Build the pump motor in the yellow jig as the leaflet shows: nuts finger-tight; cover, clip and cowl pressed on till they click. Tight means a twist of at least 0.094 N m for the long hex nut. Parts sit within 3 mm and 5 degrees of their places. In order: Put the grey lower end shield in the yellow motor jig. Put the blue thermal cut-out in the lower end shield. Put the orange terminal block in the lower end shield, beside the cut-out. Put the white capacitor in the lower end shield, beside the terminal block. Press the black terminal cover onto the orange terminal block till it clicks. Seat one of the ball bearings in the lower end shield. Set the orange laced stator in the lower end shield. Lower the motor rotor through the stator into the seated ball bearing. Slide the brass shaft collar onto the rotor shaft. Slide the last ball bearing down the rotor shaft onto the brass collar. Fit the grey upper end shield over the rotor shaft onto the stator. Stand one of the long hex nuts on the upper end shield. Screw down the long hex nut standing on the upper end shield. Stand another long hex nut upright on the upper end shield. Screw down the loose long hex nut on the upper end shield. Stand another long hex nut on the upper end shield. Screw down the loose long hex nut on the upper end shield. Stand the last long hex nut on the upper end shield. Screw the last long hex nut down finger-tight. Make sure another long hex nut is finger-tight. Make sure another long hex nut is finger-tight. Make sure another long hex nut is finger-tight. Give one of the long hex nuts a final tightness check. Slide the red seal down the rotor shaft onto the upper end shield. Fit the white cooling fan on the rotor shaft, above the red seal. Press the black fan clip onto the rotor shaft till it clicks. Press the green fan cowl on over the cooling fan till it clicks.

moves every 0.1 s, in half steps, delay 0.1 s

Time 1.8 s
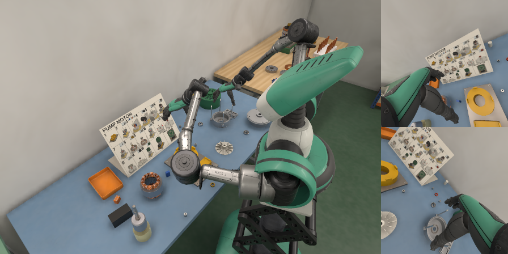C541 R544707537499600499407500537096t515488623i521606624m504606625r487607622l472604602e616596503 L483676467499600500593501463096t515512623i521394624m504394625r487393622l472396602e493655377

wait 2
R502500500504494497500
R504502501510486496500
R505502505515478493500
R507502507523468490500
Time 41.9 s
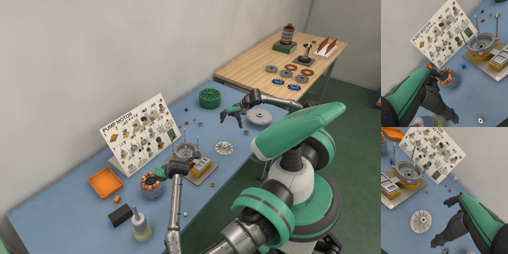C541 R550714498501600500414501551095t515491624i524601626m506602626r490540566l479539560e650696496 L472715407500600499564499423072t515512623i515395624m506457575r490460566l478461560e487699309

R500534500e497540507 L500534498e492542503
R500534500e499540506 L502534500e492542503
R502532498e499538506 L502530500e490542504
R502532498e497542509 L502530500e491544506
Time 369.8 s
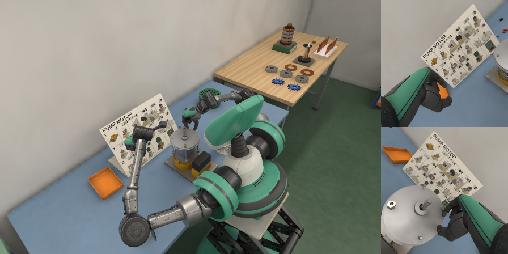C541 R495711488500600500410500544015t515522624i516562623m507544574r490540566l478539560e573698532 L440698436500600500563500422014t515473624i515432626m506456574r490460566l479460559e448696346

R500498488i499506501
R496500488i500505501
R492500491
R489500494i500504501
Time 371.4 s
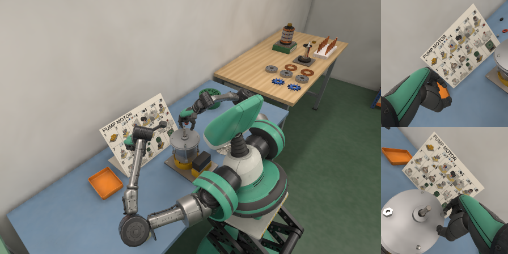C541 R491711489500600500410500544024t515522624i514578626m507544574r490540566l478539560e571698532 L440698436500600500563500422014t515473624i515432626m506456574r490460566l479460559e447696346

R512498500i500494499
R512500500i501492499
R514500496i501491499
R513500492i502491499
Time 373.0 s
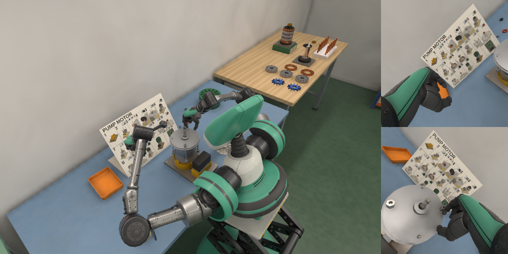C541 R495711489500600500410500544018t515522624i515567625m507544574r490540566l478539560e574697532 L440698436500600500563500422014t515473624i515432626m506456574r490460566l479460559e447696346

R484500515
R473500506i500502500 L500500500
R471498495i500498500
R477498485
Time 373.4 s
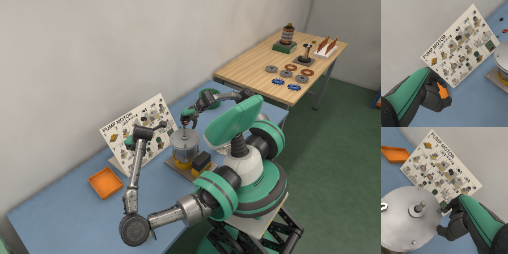C541 R492711491500600500410500544021t515522624i515574625m507544574r490540566l478539560e573698532 L440698436500600500563500422014t515473624i515432626m506456574r490460566l479460559e447696346

R488500488
hold
hold
hold
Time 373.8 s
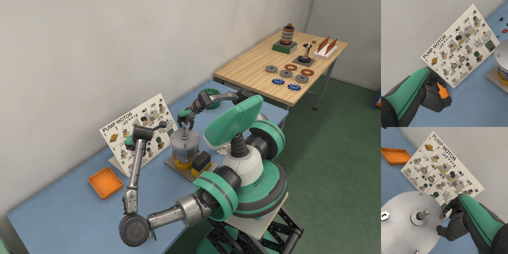C541 R489711489500600500410500544020t515522624i515572625m507544574r490540566l478539560e569697531 L440698436500600500563500422014t515473624i515432626m506456574r490460566l479460559e447696346

hold
R500498500
R500496500
hold
R500496500
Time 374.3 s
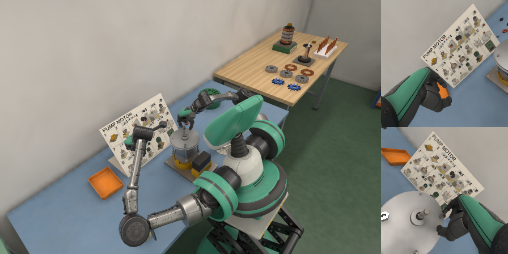C541 R489711489500600500410500544020t515522624i515572625m507544574r490540566l478539560e569697531 L440698436500600500563500422014t515473624i515432626m506456574r490460566l479460559e447696346

R500496500
R500494500
R502490500
R502486500
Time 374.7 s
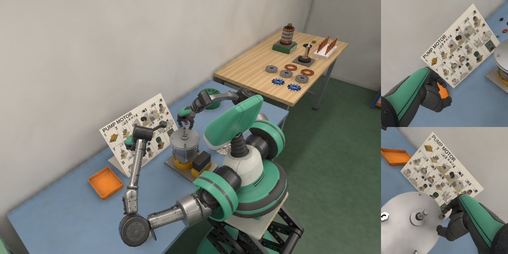C541 R489710490500600500410500544020t515522624i515572625m507544574r490540566l478539560e569697531 L440698436500600500563500422014t515473624i515432626m506456574r490460566l479460559e447696346

R500482500
R500482498
R500488498
R502494500
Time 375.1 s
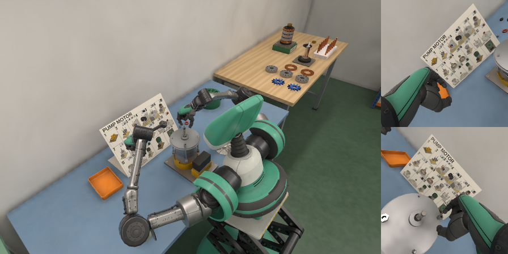C541 R489707489500600500410500544020t515522624i515572625m507544574r490540566l478539560e569695531 L440698436500600500563500422014t515473624i515432626m506456574r490460566l479460559e447696346

hold
hold
R497482509t500501500i500498500
R494470523500504500500
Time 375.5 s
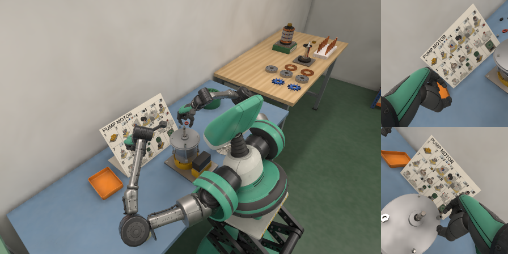C541 R489706489500600500410500544020t515522624i515572625m507544574r490540566l478539560e569695531 L440698436500600500563500422014t515473624i515432626m506456574r490460566l479460559e447696346

R488484553500510500500t501505499i501494499m500500499r500500499l501500499
R483510582500516500500t500503500i500497500m499500500r500500501l501500500
R480532602500520500500t500502500i500497500r500499500
R479542609500522500500t500498501i500500501m500500501r500500501
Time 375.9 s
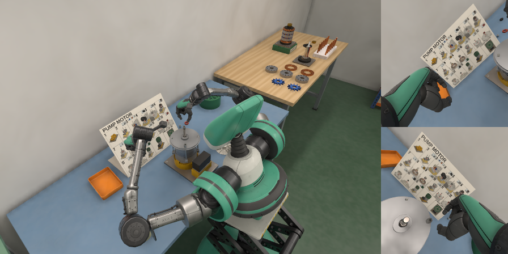C541 R487704499500600500413500550015t515526623i515568625m506543573r490540566l479539559e570695531 L440698436500600500563500422014t515473624i515432626m506456574r490460566l479460559e447696346

R479546609500520502500t500500501i500498500
R479546607502520502500t501505499i501494498m500500499r500501498l500500499
R479546607502522500500t500501500i499500500m500501500r500500499l499500500
R476548605502522500500m500500501l499500500
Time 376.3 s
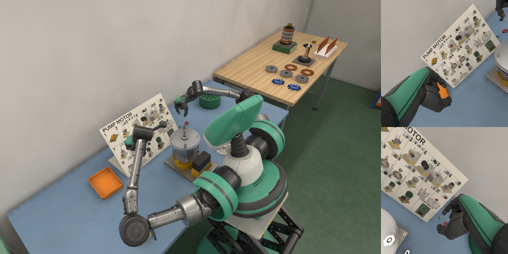C541 R482713522500600499421500562014t515526624i516566625m506543574r490540566l479539560e575700533 L440698436500600500563500422014t515473624i515432626m506456574r490460566l479460559e447696346

R478556601500520502500m500500501r500500501l500500501
R482568590502518502500i500501500l501500500 L500500500
R490588564502512502500
R496604537502508502500
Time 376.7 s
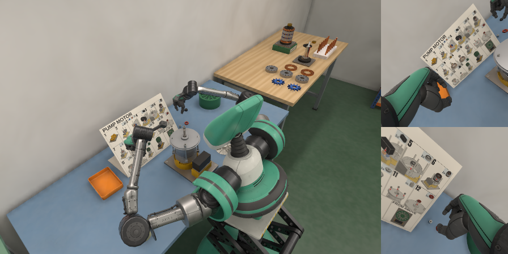C541 R478724542500600499431501572015t515526624i515568626m506543574r490540566l478539560e575704533 L440698436500600500563500422014t515473624i515432626m506456574r490460566l479460559e447696346

R501608516
R502600502
R504578497
R504554497
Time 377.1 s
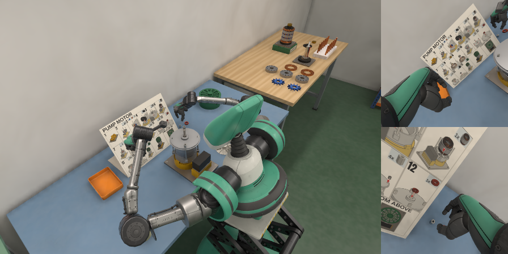C541 R477745547500600500434500575015t515526624i515568625m506543574r490540566l479539560e579712533 L440698436500600500563500422014t515473624i515432626m506456574r490460566l479460559e447696346

R502526498
hold
hold
hold
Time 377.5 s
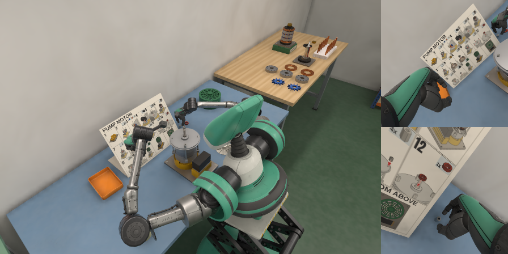C541 R477752547500600500434500575015t515526624i515568625m506543574r490540566l479539560e580715533 L440698436500600500563500422014t515473624i515432626m506456574r490460566l479460559e447696346

hold
R500500500500506500500
R496504503500516500500
R494506503500522500500
R496508501500518498500
R498510500500510498500
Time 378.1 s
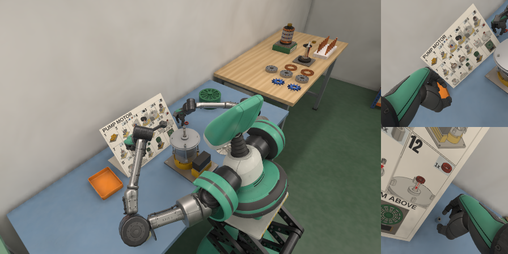C541 R477753547500600500441500580015t515526624i515568625m506543574r490540566l479539560e578715533 L440698436500600500563500422014t515473624i515432626m506456574r490460566l479460559e447696346

R500510500500504500500
R500512500
R500512500
R500512500
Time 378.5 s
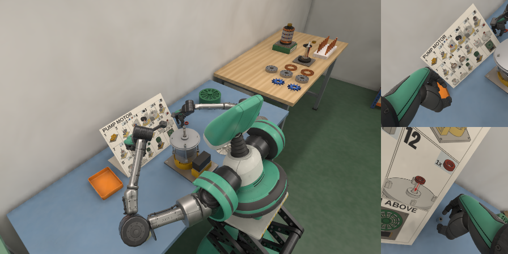C541 R477756547500600500445500583015t515526624i515568625m506543574r490540566l479539560e576716533 L440698436500600500563500422014t515473624i515432626m506456574r490460566l479460559e447696346

R500510500
R502510500
R502510500
R500510500
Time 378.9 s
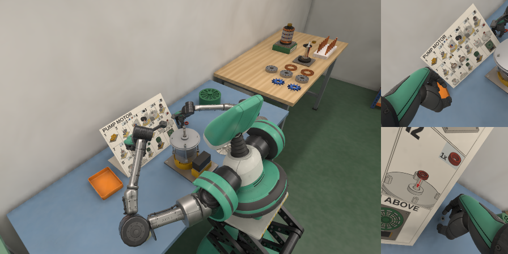C541 R477758547500600500445500583015t515526624i515568625m506543574r490540566l479539560e577717532 L440698436500600500563500422014t515473624i515432626m506456574r490460566l479460559e447696346

R500510500
R500510500
R500512500
R502498500
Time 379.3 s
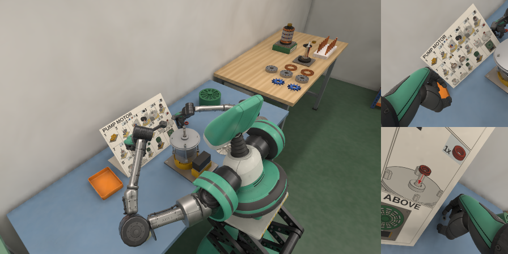C541 R476760547500600500445500583015t515526624i515567625m506543574r490540566l479539560e577717532 L440698436500600500563500422014t515473624i515432626m506456574r490460566l479460559e447696346

hold
hold
hold
hold
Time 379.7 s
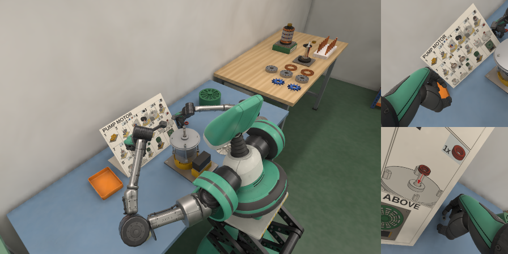C541 R477760547500600500445500583015t515526624i515567625m506543574r490540566l479539560e577717532 L440698436500600500563500422014t515473624i515432626m506456574r490460566l479460559e447696346

hold
R498496498t500505500i500496500
R498492498500502500500
Ri500495500
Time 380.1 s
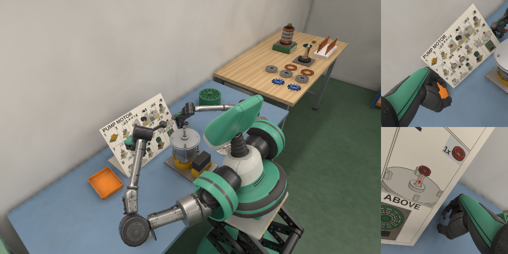C541 R476759547500600500445500583012t515528624i515566625m506543574r490540566l479539560e577717532 L440698436500600500563500422014t515473624i515432626m506456574r490460566l479460559e447696346

Rt500504500i500495500
Ri501495500
Rt500504500i501495500
Rt500504500i501495500
